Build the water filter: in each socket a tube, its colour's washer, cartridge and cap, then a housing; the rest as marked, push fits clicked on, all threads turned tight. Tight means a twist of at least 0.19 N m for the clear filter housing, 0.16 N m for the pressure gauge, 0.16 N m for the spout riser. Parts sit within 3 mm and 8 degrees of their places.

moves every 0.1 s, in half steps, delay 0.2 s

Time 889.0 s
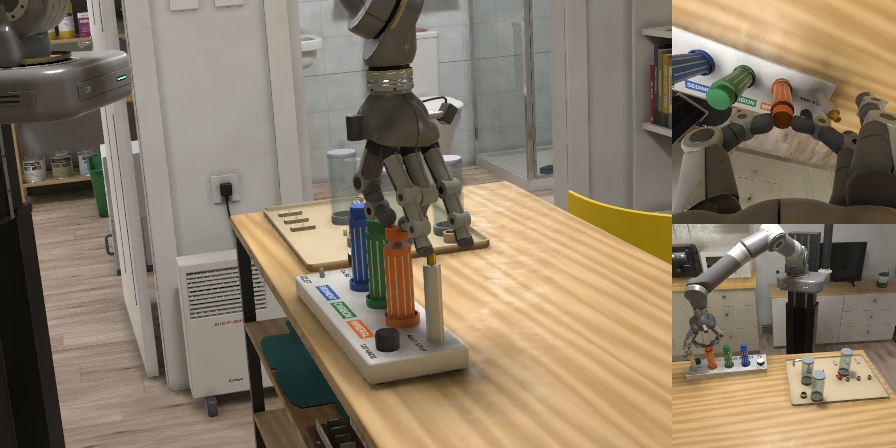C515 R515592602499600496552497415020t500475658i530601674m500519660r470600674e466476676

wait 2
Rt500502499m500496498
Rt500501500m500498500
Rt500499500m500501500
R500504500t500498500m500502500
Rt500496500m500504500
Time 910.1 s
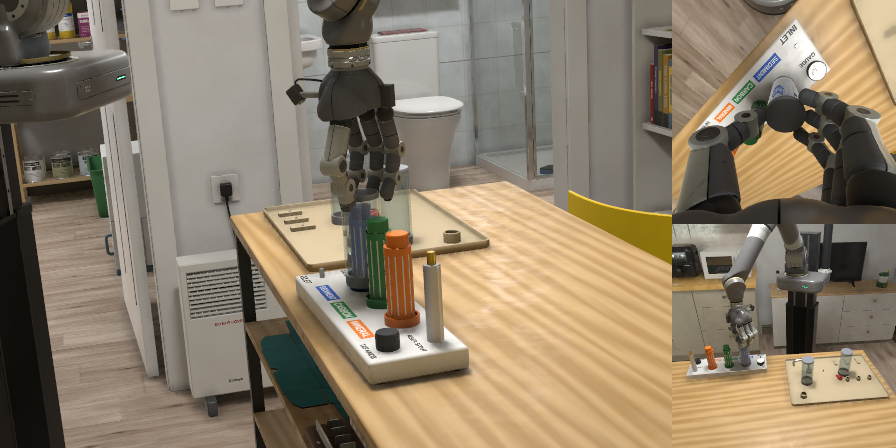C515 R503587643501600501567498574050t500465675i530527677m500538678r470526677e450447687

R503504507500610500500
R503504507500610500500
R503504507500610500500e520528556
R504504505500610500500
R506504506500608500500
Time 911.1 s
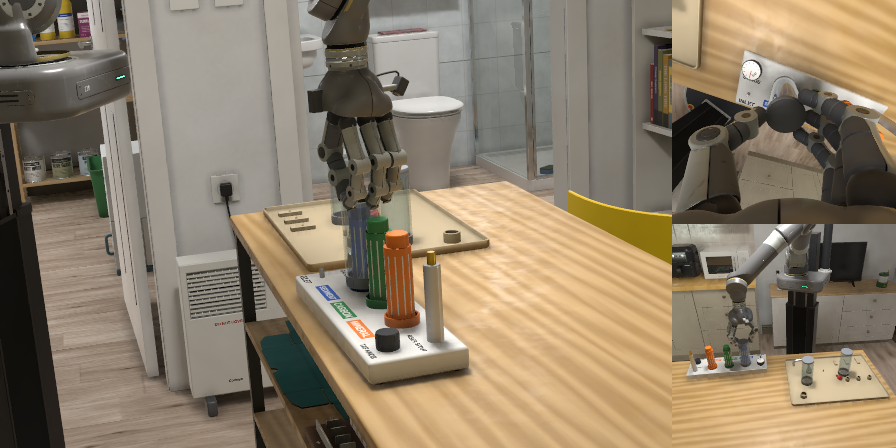C515 R503587644501600499535499406050t500465675i530526677m500538678r470526677e460463714

R507504500500610500500
R506504499498610499500e515556539
R506504499498608499500
R505502496500608500500
R503504495501608498500e514560526
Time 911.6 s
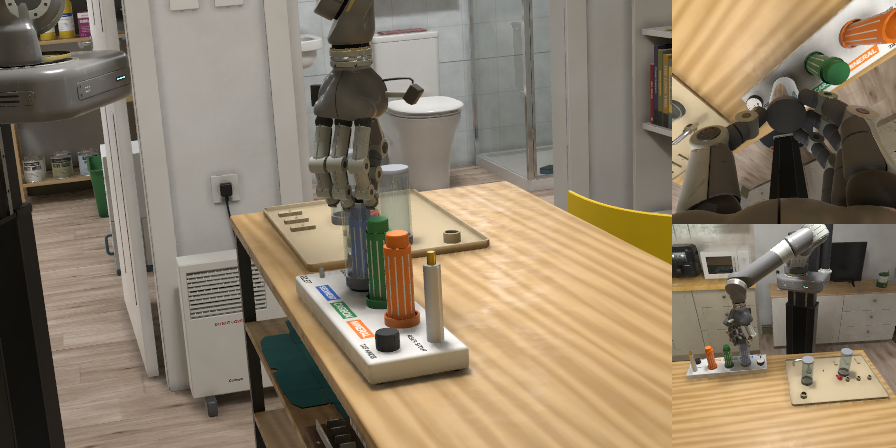C515 R504587644499600498439498421050t500466675i530526677m500539678r470526677e464476725

R502504497498600499500
R501502498500588500500t500510498m500488499
R499504497500568500500t500503500i500499500m500496500
R499504497500546500500t500499500i500501500m500501500r500501500
R498502499500524500500t500498500i500503500m500502500r500502500
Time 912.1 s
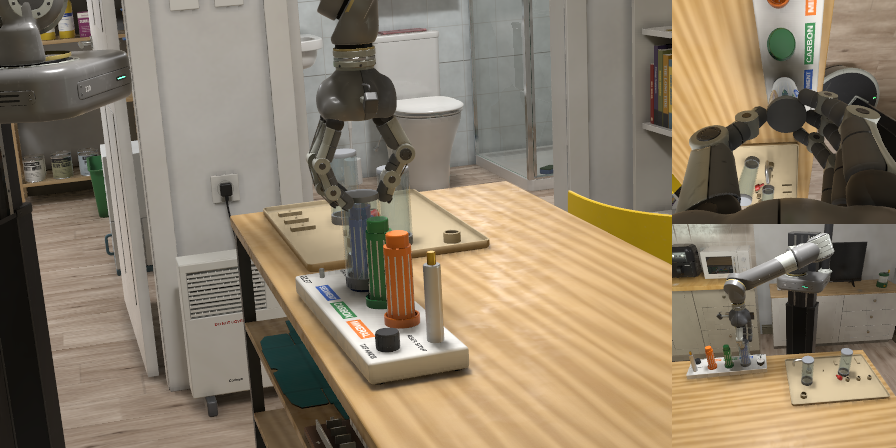C515 R504587644498600500400498499050t500466676i530527677m500539678r470526677e466489730

R501502498500510500500t500497500i500504500m500503500r500504500
R501502498t500497500i500505500m500504500r500505500
Rt500492500i500512501m500506500r500513501
Rt500493500i500511501m500503500r500512501
R502498501t500495500m500499500
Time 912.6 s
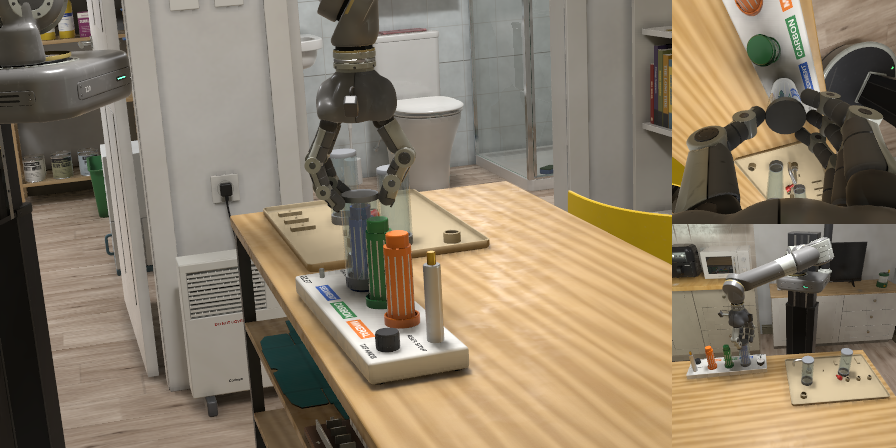C515 R504588643498600500401498515058t500461676i530531677m500543678r470530677e467490730

R502498501500498500500t500498500i500504500r500505501
R500494500500484500500
R500490500500466500500
R497486501500444500500
R497486501500424500500e489456491
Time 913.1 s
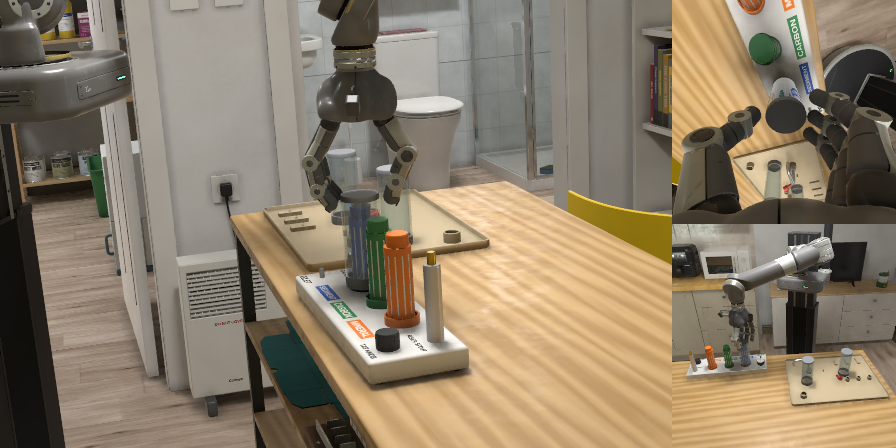C515 R504587644498600500400498506064t500456676i530542678m500543679r470542678e466488729

R499492502500408500500e490456486
R500498500500398500500e488448478
R500500500500394500500
R498500499500394500500e485448471
R497500501500394500500
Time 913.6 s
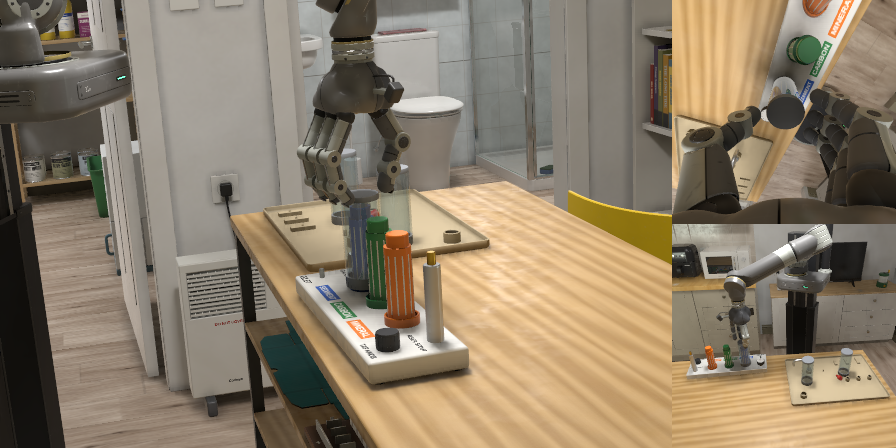C515 R504585644499600499428498431064t500456676i530542678m500543679r470542678e463474724

R497500501500394500500
R500498500500396500500e484454463
R498498499500396500500
R500500500500394500500
R500498500500394500500e483462453
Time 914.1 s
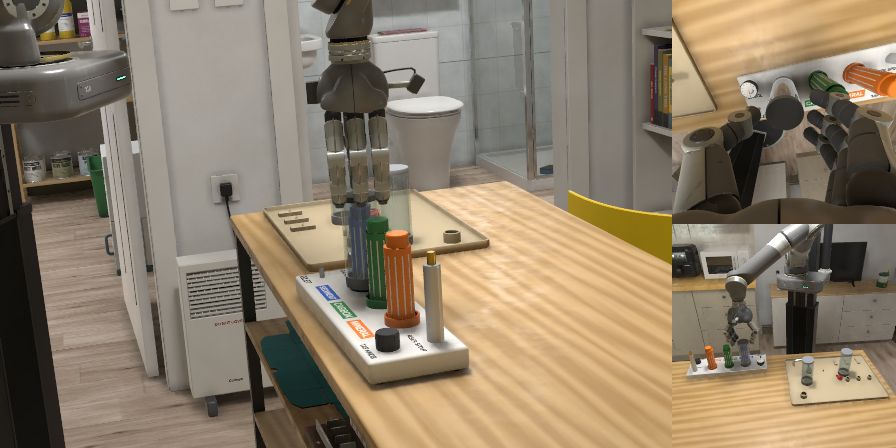C515 R504585644501600498521498402064t500456676i530542678m500543679r470542678e458460714

R498498499500396500500
R498500499500396500500
R498500499500394500500e483474453
R499498497500394500500
R500498500500394500500
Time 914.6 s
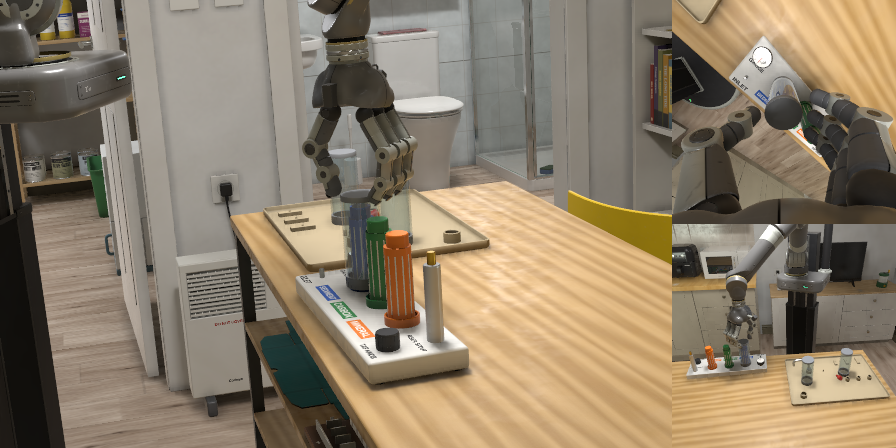C515 R504585644502600499594498467064t500456676i530542678m500543679r470542678e453451700

R500500500500396500500
R501500498499396502500e487488458
R501500498499394502500
R500500500502394501500
R500500500502396501500e486492462
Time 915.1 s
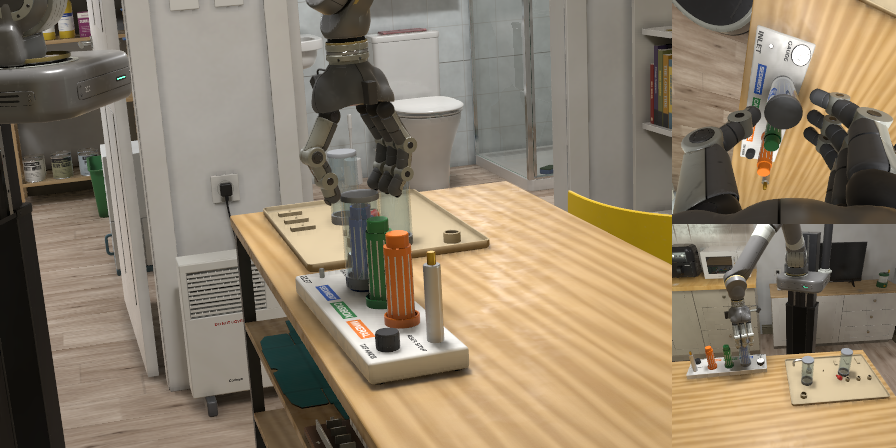C515 R504585644501600501577499564064t500456676i530542678m500543679r470542678e449446687

R501504498500404500500
R502510501500416500500t500504500i500496500m500495500r500495500
R500514500500436500500t500512500i500488500m500487500r500488500
R500514500500458500500t500512500r500488499
R500508500501480498500t500512500i500488500r500487500
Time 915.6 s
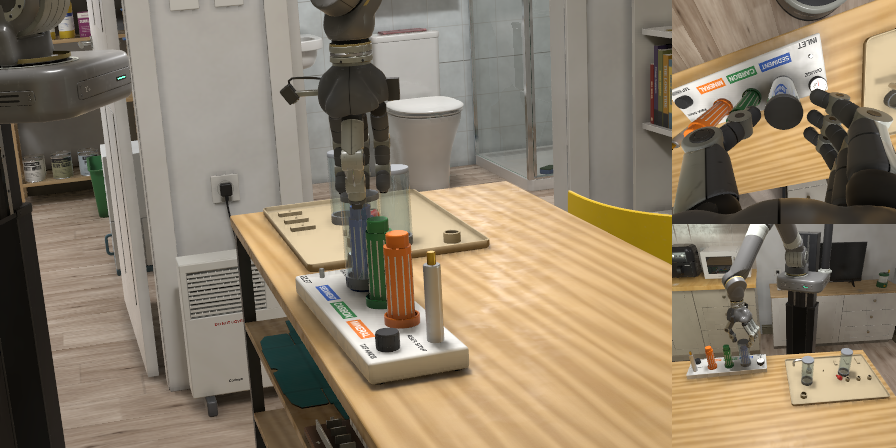C515 R504586644499600501498499600060t500457676i530540678m500540679r470540678e446445678

Rt500502500i500501500m500497499r500499500
R499504502500516500500t500507498i500501499m500493498r500500499
R499504502500536500500t500512496i500499499m500489497r500499498e508504520
R499504502500558500500t500514496i500496499r500496499
R499502502502580501500t500515496i500495499m500487497r500495499
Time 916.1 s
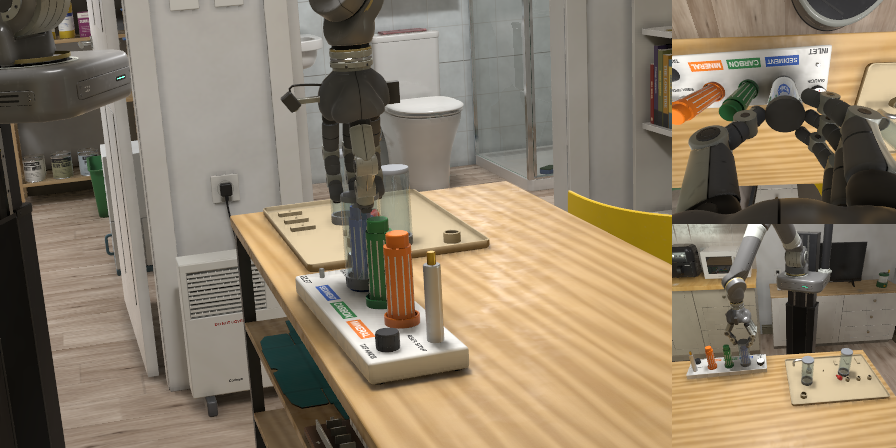C515 R504587643500600501491499600051t500463676i530531677m500538679r470529678e447446678

R498502503502596501500
R498502503500604500500m500486498e518508545
R498502506500608500500
R498502506500610500500
R501502506500610500500
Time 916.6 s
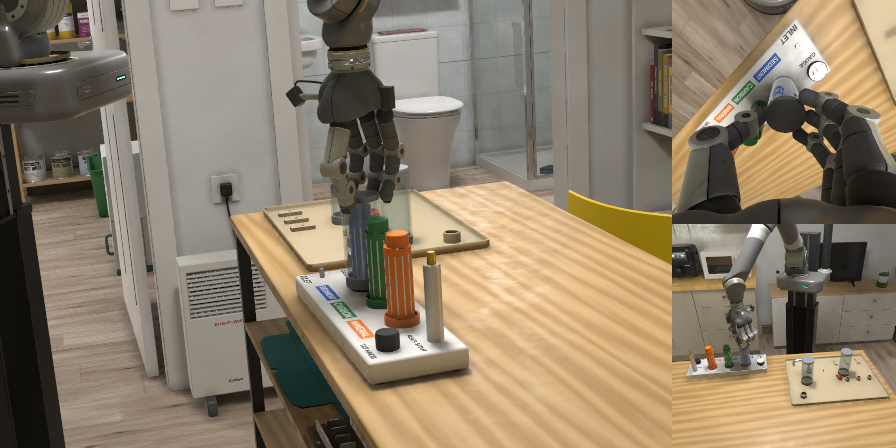C515 R503588643501600501567498574050t500465675i530527677m500538678r470524676e450448687

R501502506500610500500e520522554
R503502507500608500500
R503502507500608500500
R504502505500610500500e520532556
R506502506500610500500
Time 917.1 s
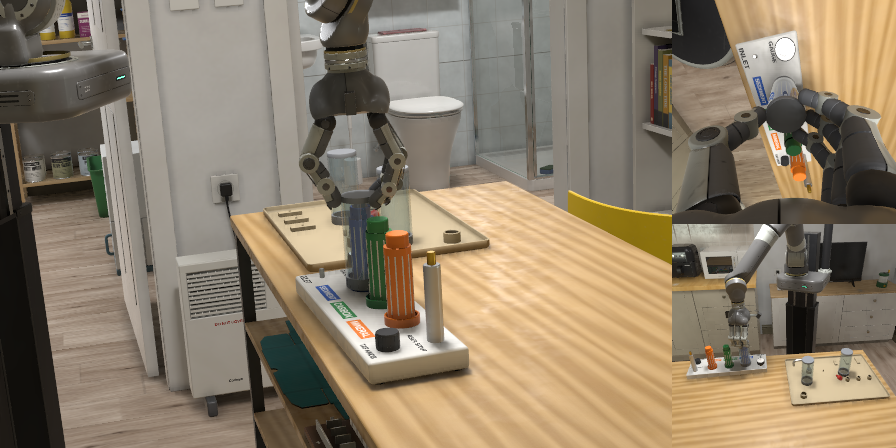C515 R503588643502600500598498482050t500465675i530527677m500538679r470524676e455452700

R507502504500610500500
R507502504500608500500e521544552
R506502502500608500500e521548552
R506502502501610498500
R507502500501610498500
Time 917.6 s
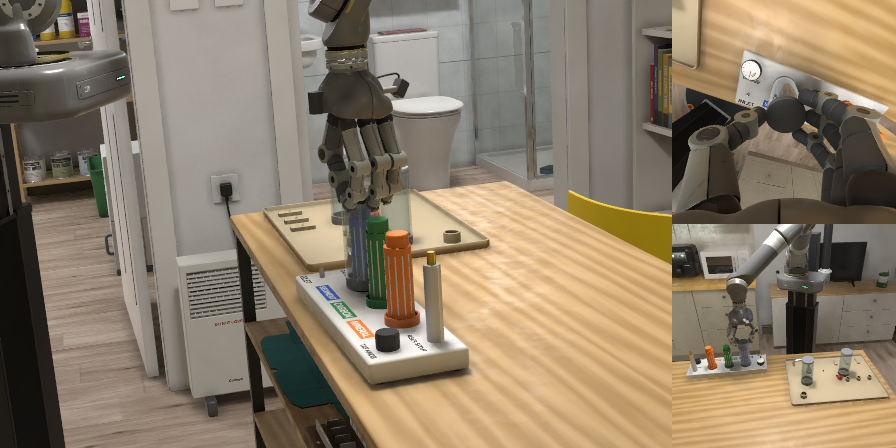C515 R503588644500600498536498407050t500465675i530527677m500538679r470524676e460463715

R507502500500608500500e518556543
R506502499500608500500
R506502499500610500500t500513497m500484497
R505502496501610498500
R503502495499608497500e511558527
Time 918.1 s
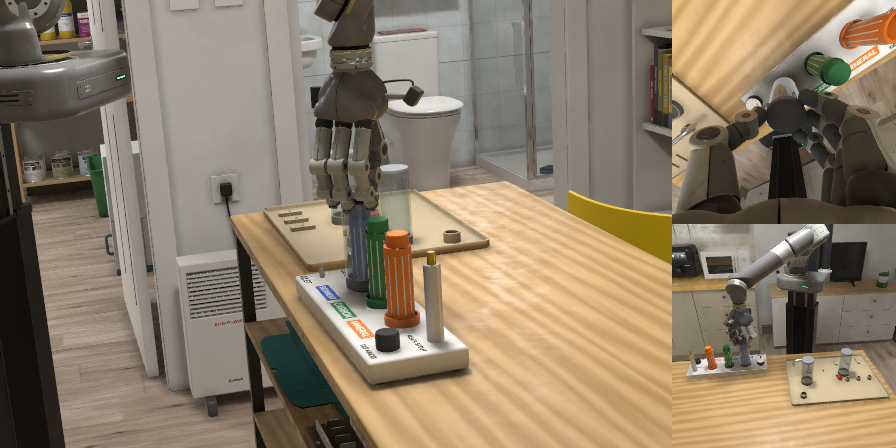C515 R504588644499600499439498421050t500465675i530527677m500539679r470524676e464477725

R502502497498600499500
R502502497500588500500t500510498m500488498
R501502498501568498500t500503499m500496499
R499502497501546498500t500499500i500501500m500501500r500501500
R501502498500524500500t500498500i500502500m500502500r500502500
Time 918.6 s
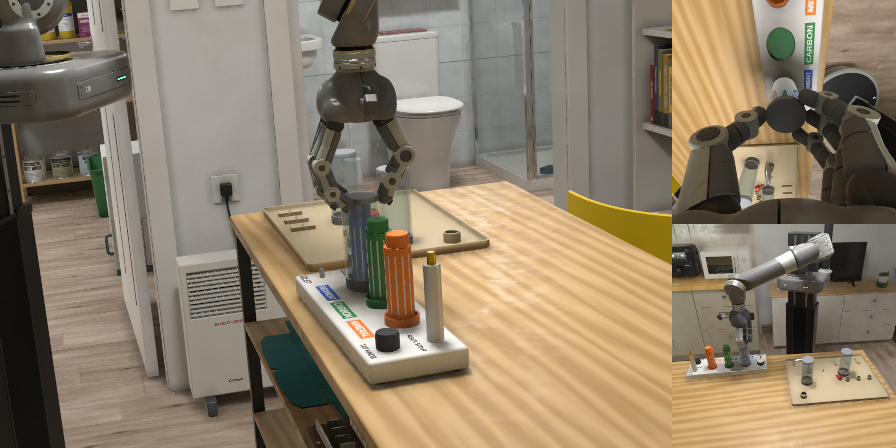C515 R504588644498600500400498499051t500465676i530527677m500539679r470524676e466489730

R501502498t500497500i500504500m500503500r500504500
Rt500496500i500505500m500504500r500505500
Rt500492500i500512501m500507500r500514501
Ri500511501m500503499r500513501
Rt500496500m500499499r500511501
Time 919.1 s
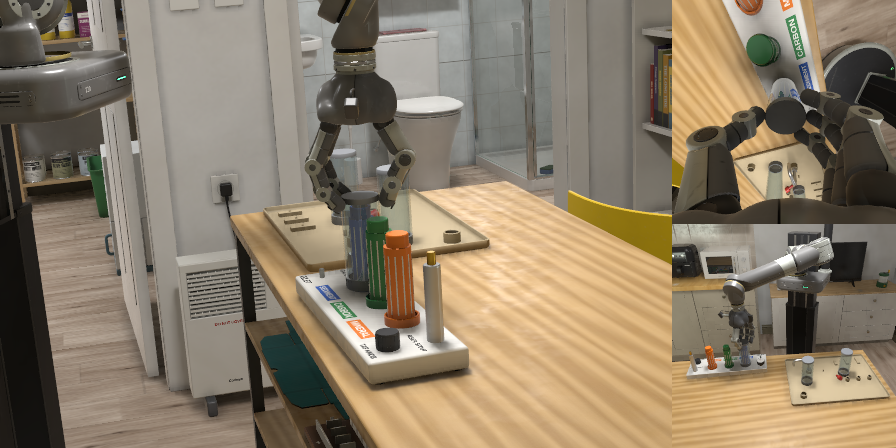C515 R504588644498600500401498514059t500461676i530531677m500543679r470529676e467490730

R500498500i500504501m500497500
R500494500500486500500
R500488500500466500500e496482499
R499486502500442500500m500499500e493470496
R499488502500424500500
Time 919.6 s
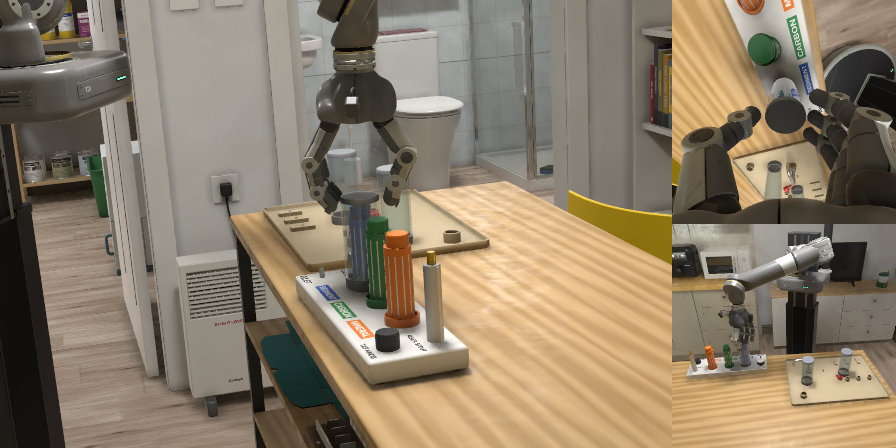C515 R504587644498600500400498506064t500456676i530542678m500543678r470541678e466488730

R497494501500408500500
R498498499500398500500
R500500500500396500500e489450473
R500500500500394500500
R499500502500394500500
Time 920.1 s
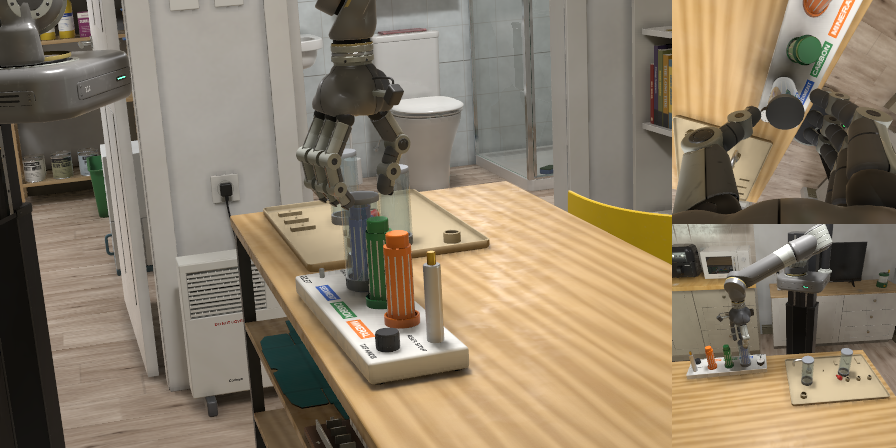C515 R504586644499600499428498431063t500456675i530542678m500542678r470542678e463474724

R497498501500394500500e484452466
R498498499500394500500
R500498500500394500500
R500498500500396500500
R498500499500396500500e484464456
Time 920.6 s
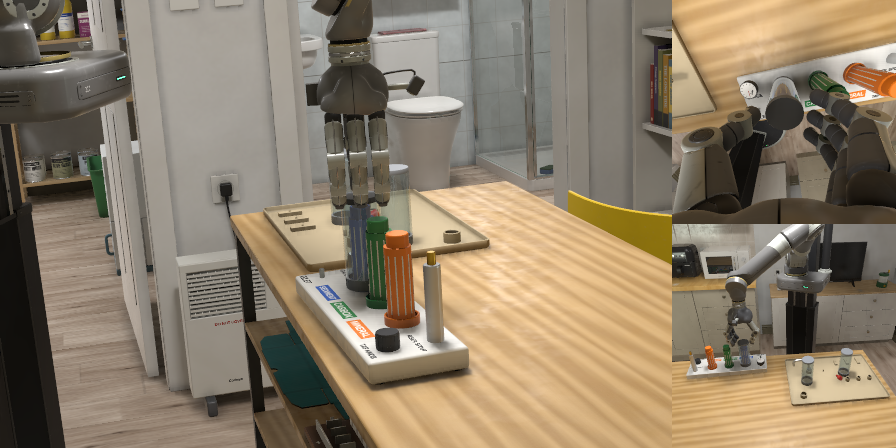C515 R504586644501600498522498402063t500456675i530542678m500542678r470542678e459460713

R498500499500394500500
R498500499500394500500
R498498499500396500500
R498498499500396500500e484478456
R501498498500394500500
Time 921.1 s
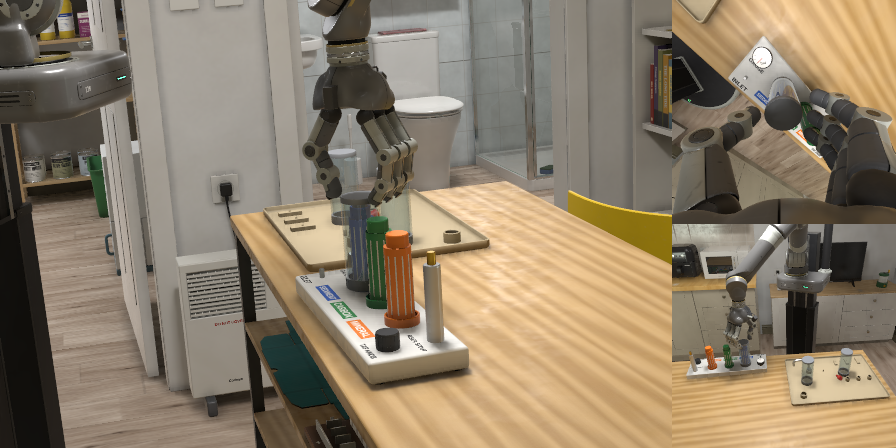C515 R504586644502600500595498467063t500456675i530542678m500542678r470542678e453451699

R502500501500394500500
R501500498500396500500
R499498497500396500500e488490461
R500498500500394500500
R502500501500396500500
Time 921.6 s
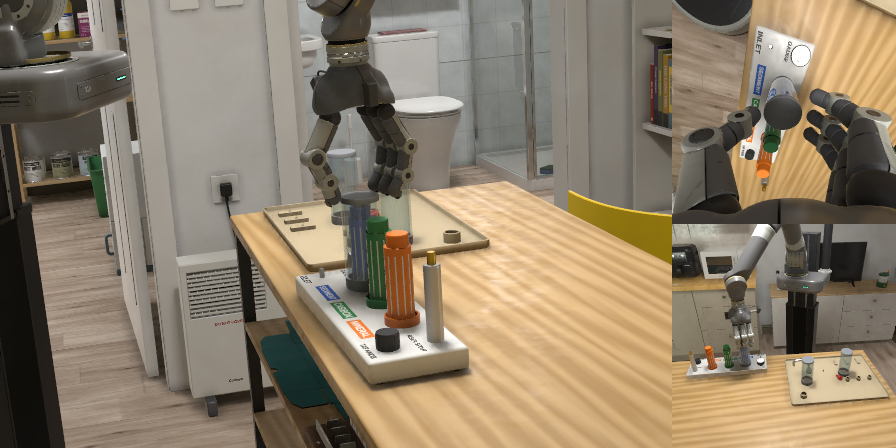C515 R504585643501600501577498563063t500456675i530542678m500542678r470542678e449446687

R501506498500404500500
R501510498500416500500t500504501i500496500m500496500r500496501
R500514500500436500500t500512501i500488500m500488500r500489501
R499512502500456500500t500512500i500488500m500488500r500488500
R499508502500478500500t500513500i500487500m500487500r500487500
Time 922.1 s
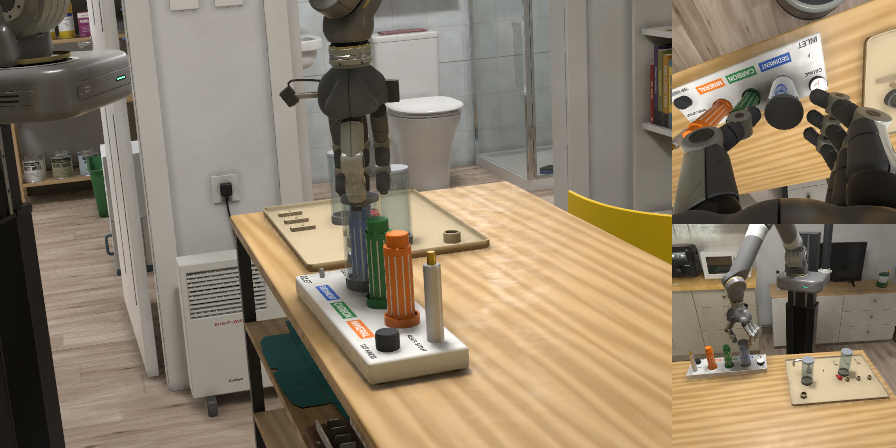C515 R504587643500600502498498600060t500457676i530540678m500540678r470540678e446446677

R500504500500498500500t500504499i500500499m500497499r500500499
R499504502500518500500t500510497i500499499m500493498r500499499
R499506502500536500500t500517495i500497498m500489497r500497498e511506519
R499504502500560500500t500519494i500495498m500487497r500494498
R498504503500582500500t500519495i500494499m500484497r500494499
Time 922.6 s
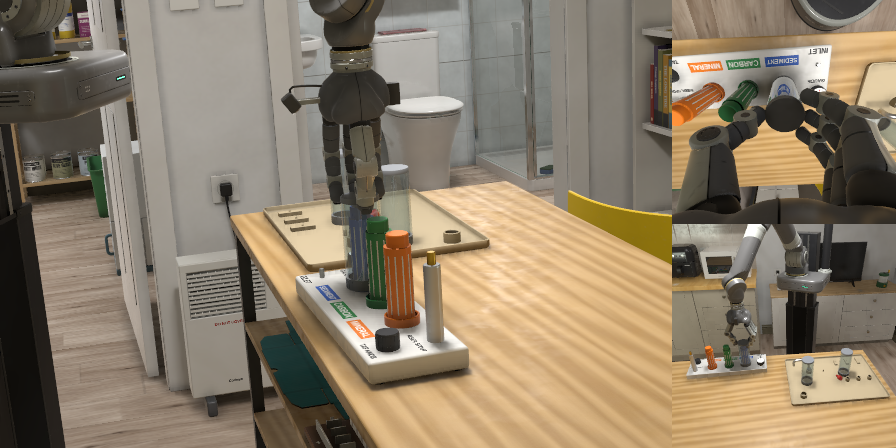C515 R504588643500600501492499600051t500464676i530529678m500537679r470530677e447446678

R498504503500600500500i500495499m500483497
R499504504502610501500t500518495
R498504506502614501500e521514552
R500504507499614502500i500497499
R503504507499614502500
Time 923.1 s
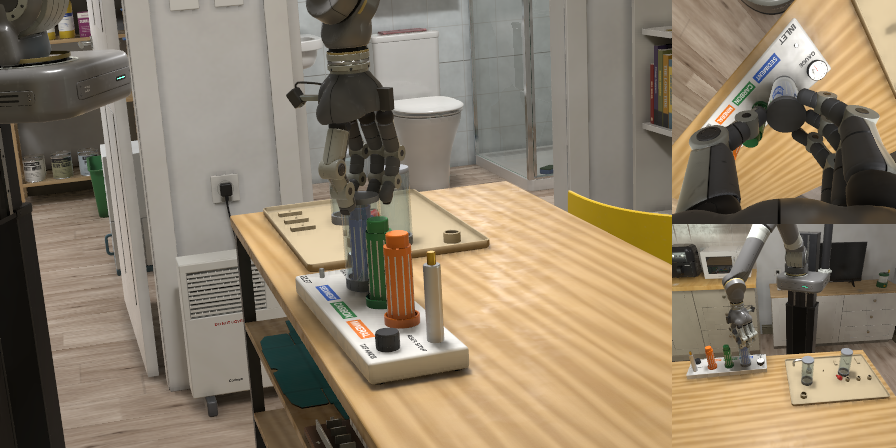C515 R503588643501600502570498572049t500465676i530525677m500538678r470523676e451448687

R503504507500614500500
R503504507500614500500e519526558
R504504505500614500500
R506504506500614500500
R507504504500612500500e522538558
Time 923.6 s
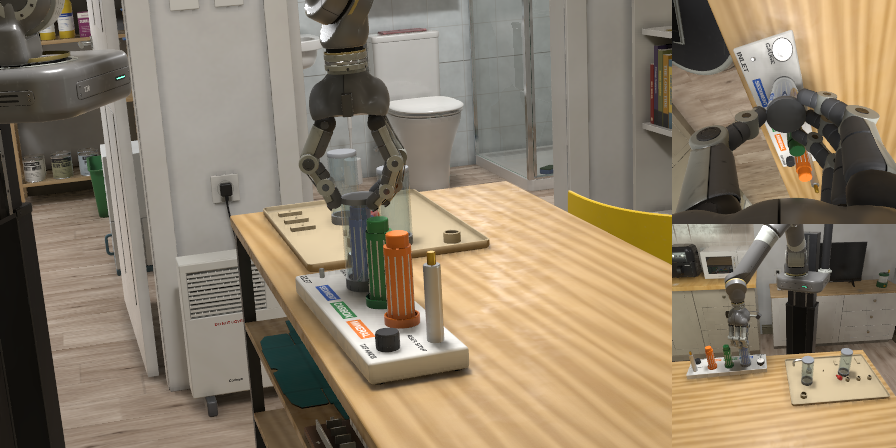C515 R503588643502600500596498473049t500465676i530525676m500538678r470523676e455454701

R507504504500612500500e523544560
R508502503500614500500e521548555
R506502502500614500500e520550549
R507504500500614500500
R507504500500614500500
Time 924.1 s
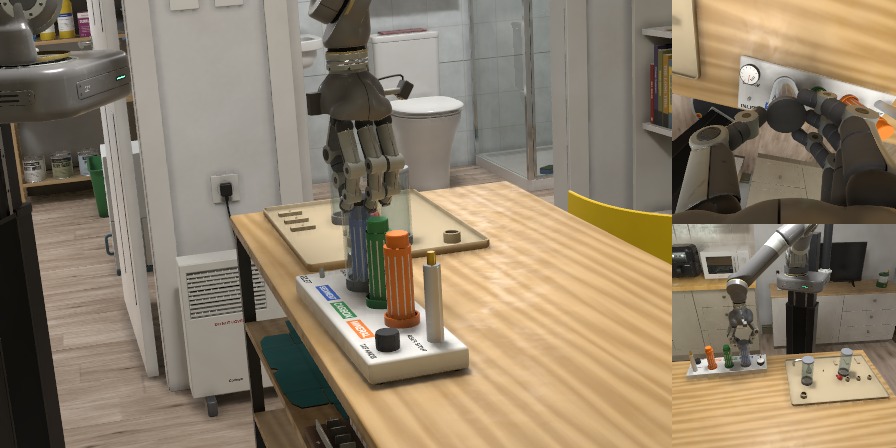C515 R503588644500600499524499403050t500466676i530525676m500538678r470523676e461465716

R506502499500614500500e515558539
R504502498501614498500m500482496r500499499
R504502498499612497500
R502502497500604500500
R502502497500594500500e512554522
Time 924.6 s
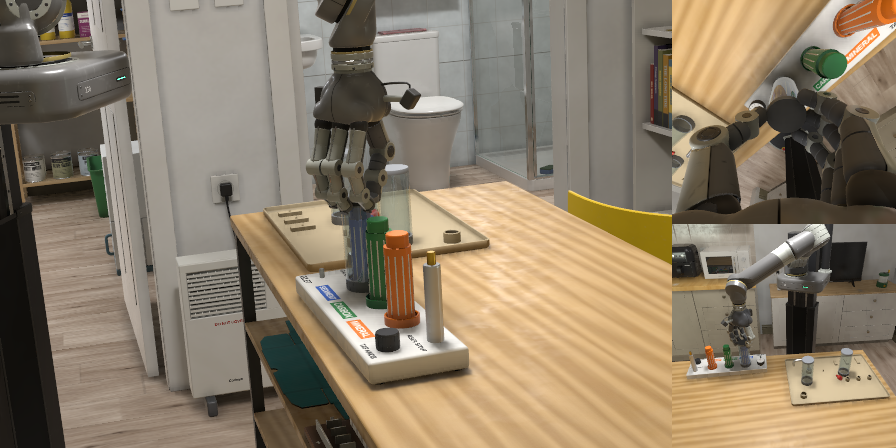C515 R504588644499600499427498432049t500466675i530525676m500538679r470523676e464479726

R500502500500578500500
R500502500500562500500
R499500502501550498500i500502501m500480496r500496499
R499500502501540498500
R499500502500530500500
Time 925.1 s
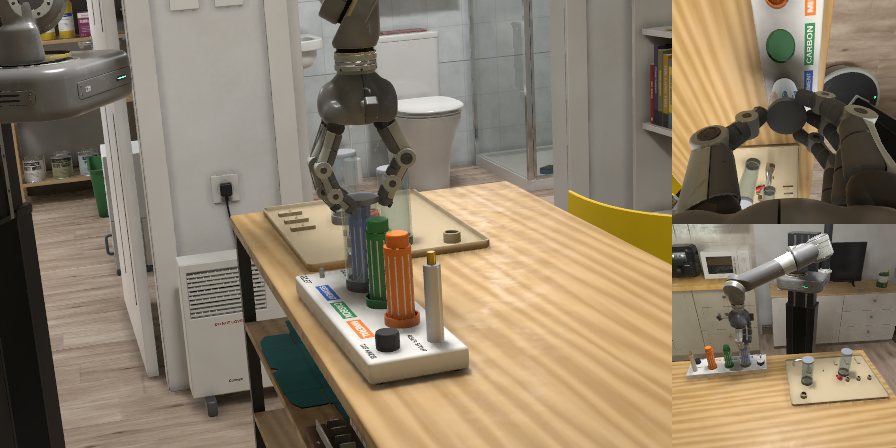C515 R504589644498600500400498495050t500466675i530523676m500539679r470525676e466488729

R499500502500524500500
hold
hold
hold
Rt500509498i500499500m500490498r500499500
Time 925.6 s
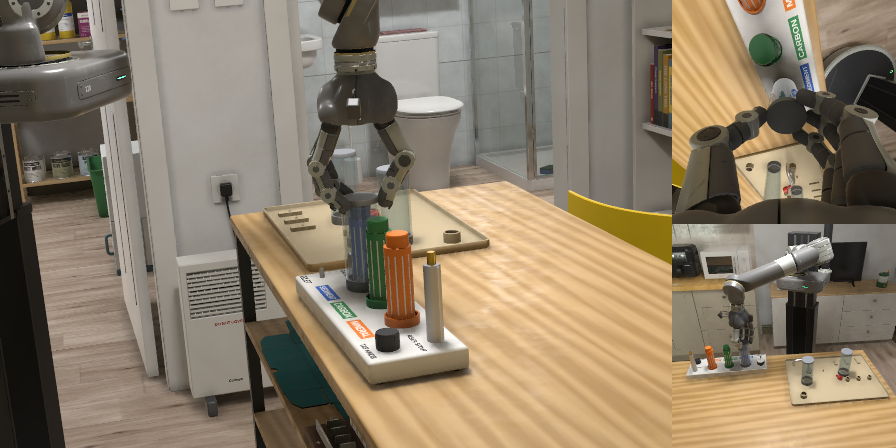C515 R504589643498600500401498512050t500466675i530524676m500539679r470524676e467490730

Rt500499500i500499500m500499500r500501500
Rt500499500i500502500m500501500r500502500
R499500502t500498500i500504500m500503500r500503500
Rt500497500i500505500m500504500r500504500
Rt500493500i500514501m500508500r500512501
R500500500t500491500i500514502m500505500r500513502
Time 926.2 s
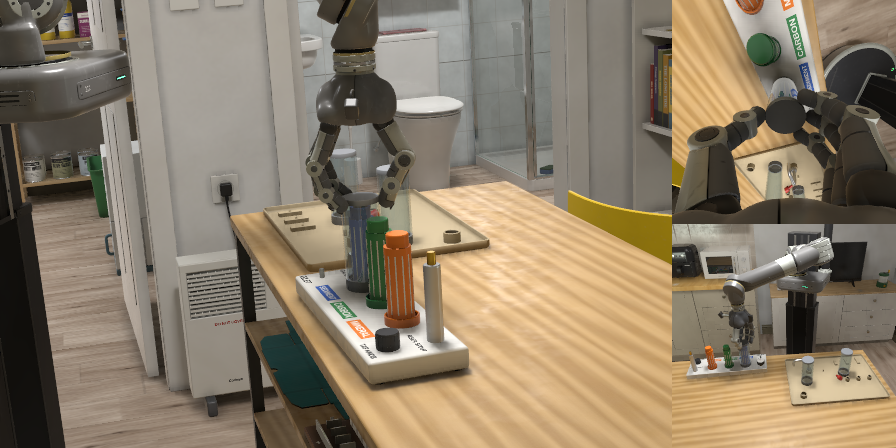C515 R504589644498600500401498514056t500462676i530527676m500541679r470527676e467490730

Rt500494500i500511501m500500499r500511501
Rt500498500m500496499r500506501
Ri500503500r500503500
Rm500498500
Rr500501500
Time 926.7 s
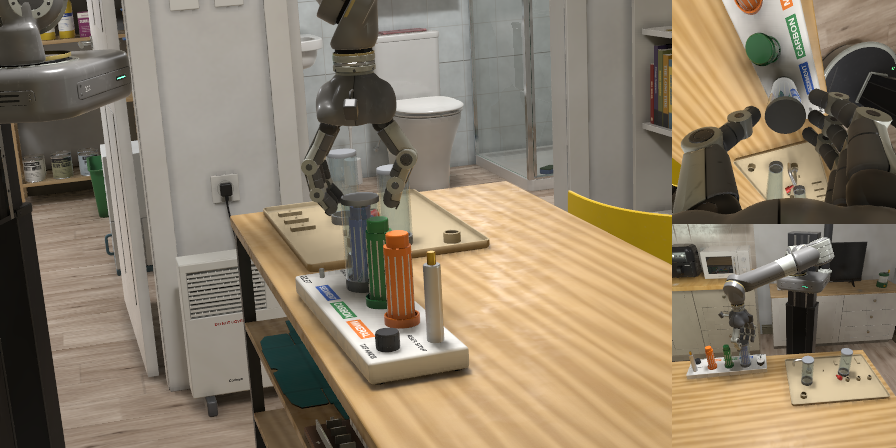C515 R504589644498600500401498515064t500456676i530541678m500543678r470541678e467490730

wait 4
R499482502
R500466507500498500500t500497500i500504500m500503500r500504500
R506468535500490500500
R512482565500482500500t500497500e474488550
R518492596500468500500
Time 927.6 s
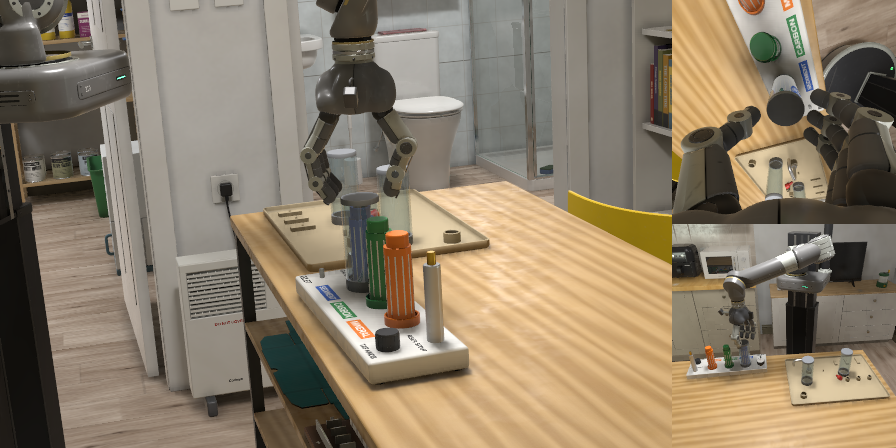C515 R505584647498600500401498511067t500454676i530544678m500544678r470544678e465486733

R521496614500456500500
R522498620500448500500
R523500622500444500500
R524502624500440500500e451484556
R524504624502440501500e455488550
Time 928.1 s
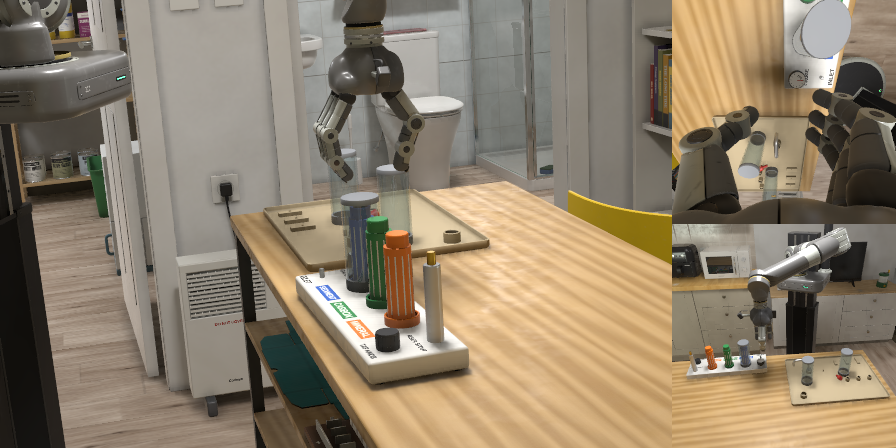C515 R510582677499600499405499469069t500453676i530545678m500545678r470545678e452481751

R524504621502442501500
R524504621500446500500
R521504614500454500500
R519502606500462500500
R515498579500474500500
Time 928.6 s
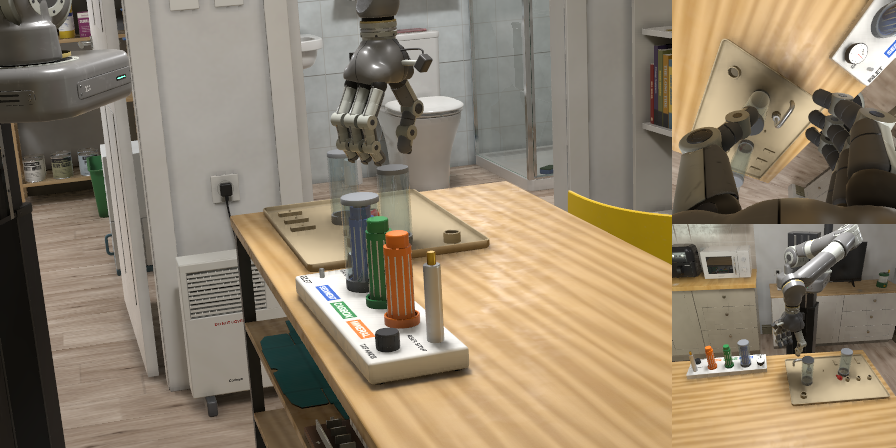C515 R517583711499600498434498425069t500453676i530545678m500545678r470545678e440478763

R510494554503486499500e487504513
R506498528503494499500e493504507
R501506506
R501506498
hold
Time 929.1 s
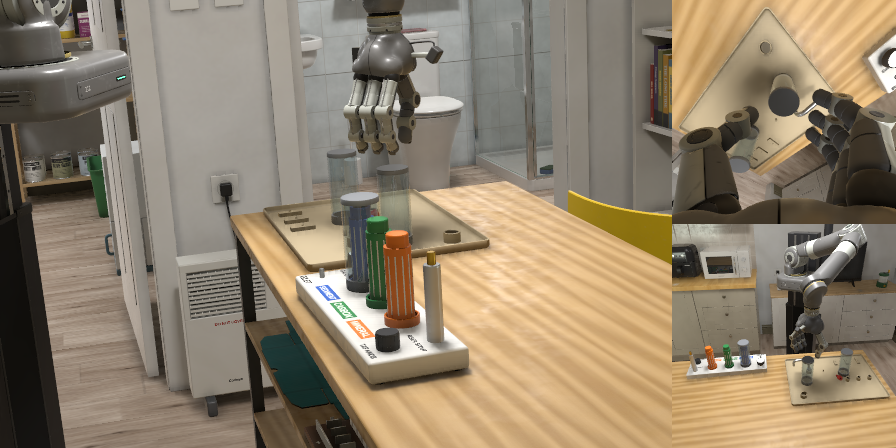C515 R519583724499600498445498417069t500453676i530545678m500545678r470545678e437479766

hold
hold
R498518499
R498538499
R499548497
R501546498
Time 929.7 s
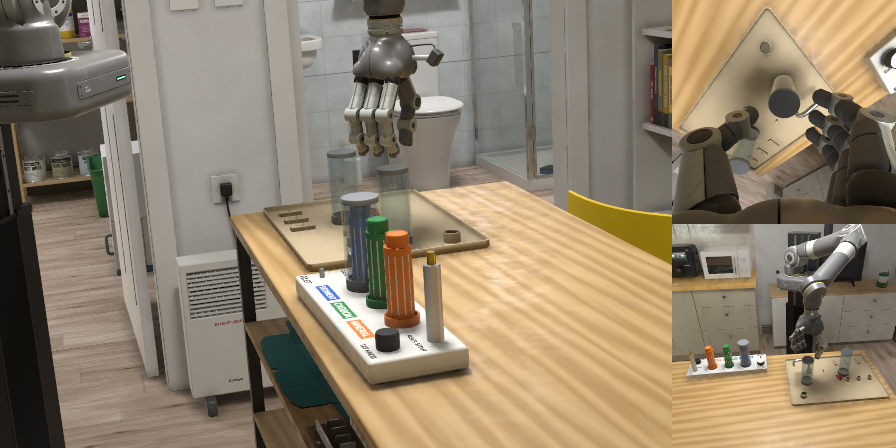C515 R519587724499600499445498417069t500453676i530545678m500545678r470545678e438481766

R498536499
R500522500
R500512500
R500504500
hold
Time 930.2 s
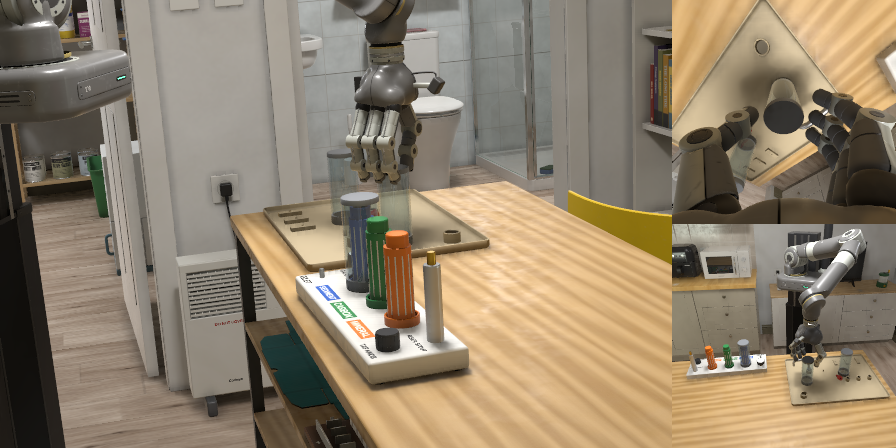C515 R519596724499600499445498417069t500453676i530545678m500545678r470545678e440486766

Rt500504500i500496500m500496500r500496500
Rt500512500i500488500m500488500r500488500
Rt500512500
Rt500512500i500488500m500488500r500488500
Rt500499500i500488500m500501500r500489500
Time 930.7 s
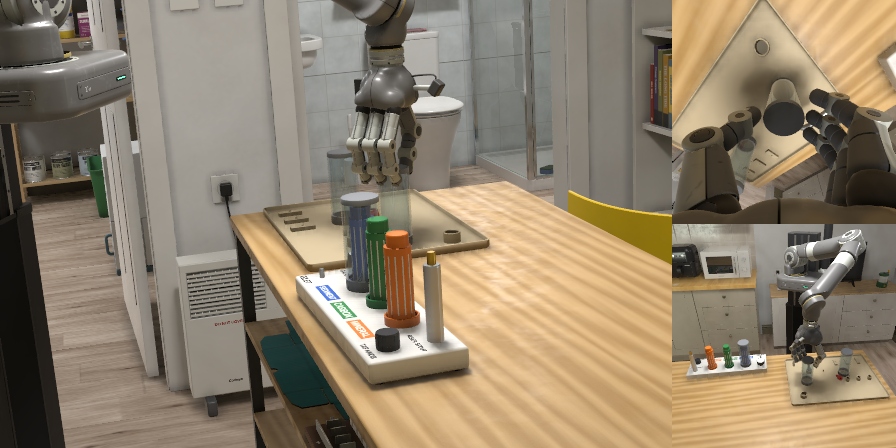C515 R519596724499600499445499417053t500461676i530537678m500537678r470536678e440486766

Rt500502499i500501500m500498499r500501500
Rt500507499i500501500m500495499r500502500
Rt500513497i500500499m500492499r500500499
Rt500513497i500497499m500491499r500497499
Rt500513497i500496499m500489498r500495499
